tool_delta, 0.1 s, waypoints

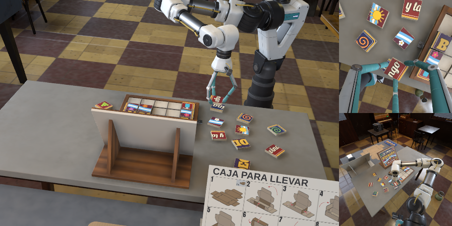R 259 875 1485, 0 100 0, -96 0 28, 55, tips 0 -30 198, 31 18 199, -31 18 199. Base. Camera 936, 3 54 84, 100 -6 0

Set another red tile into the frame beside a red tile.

R524611501499501559485t500505499i480496496m520496496 B500500500
